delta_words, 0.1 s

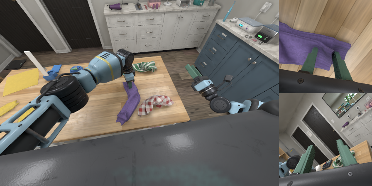R 253 327 385, -44 -23 87, 72 49 50, 50. L -71 515 432, 1 100 -3, -39 3 92, 34. Base. Head -10 55. Camera 1380, 0 82 58, 100 0 0

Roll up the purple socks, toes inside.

R right 0 L down 3 away 1 tipaway 0 close 8 B500500500
